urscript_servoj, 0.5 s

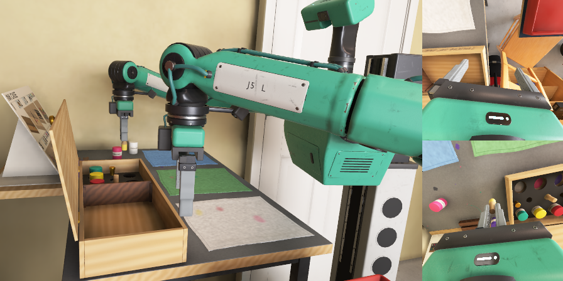R joints 87 28 -73 77 84 -105 36, 688 -163 132, -1 0 -100, -22 98 0, 13. L joints 103 69 -92 108 98 -98 40, 526 399 150, 0 0 -100, 0 100 0, 110. Torso joints 559. Base. Camera 566 925 351, -15 -97 -20, -99 14 6
servoj([1.5135, 0.4844, -1.2757, 1.3503, 1.4663, -1.8277, 0.6247]) # right
rq_move(226) # right
servoj([1.7984, 1.2056, -1.6024, 1.8895, 1.7045, -1.7152, 0.6931]) # left
rq_move(0) # left
set_torso([0.559])
set_base([0.000, 0.000, 0.0000])

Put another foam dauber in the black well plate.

servoj([1.5395, 0.2953, -1.3045, 1.2224, 1.4580, -1.8048, 0.6888]) # right
rq_move(235) # right
servoj([1.8011, 1.2050, -1.6008, 1.8887, 1.7071, -1.7186, 0.6933]) # left
set_torso([0.557])
